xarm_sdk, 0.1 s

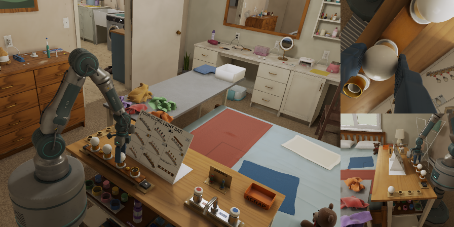R 395 -102 899, -1 0 -100, 90 43 0, 53. Base. Camera -485 -1060 1863, 72 52 -46, 62 -78 7
arm.set_servo_cartesian([394.5, -101.9, 899.2, -179.7, -0.2, 115.4])
arm.set_gripper_position(503)
base.move(0.0, 0.0, 0.0)

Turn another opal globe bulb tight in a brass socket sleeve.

arm.set_servo_cartesian([397.2, -115.6, 898.8, -180.3, 0.1, 86.9])
arm.set_gripper_position(459)
